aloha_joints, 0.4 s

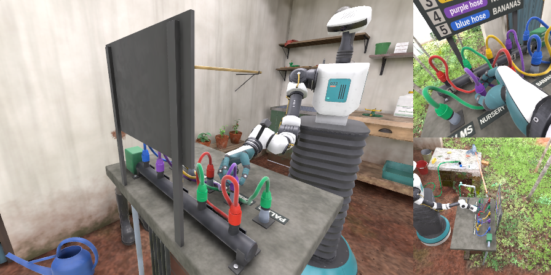R joints 35 -3 70 -21 -39 84, 725 -225 72, 71 40 -58, 53 -84 7, 23, tips 17 33 123, 25 71 126, 6 72 126, -10 43 56, -22 41 51. Torso joints 337. Base. Camera 1198 -36 358, -81 -51 -29, -54 84 2
[0.607, -0.047, 1.222, -0.367, -0.688, 1.462, 0.24, 0.017, 0.033, 0.123, 0.025, 0.071, 0.126, 0.006, 0.072, 0.126, -0.010, 0.043, 0.056, -0.022, 0.041, 0.051, 0.337, 0.000, 0.000, 0.000]

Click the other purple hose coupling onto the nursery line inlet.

[0.513, -0.012, 1.445, -0.275, -0.810, 1.385, 0.44, 0.016, 0.018, 0.124, 0.024, 0.083, 0.125, 0.006, 0.082, 0.125, -0.010, 0.041, 0.060, -0.022, 0.041, 0.053, 0.337, 0.000, 0.000, 0.000]
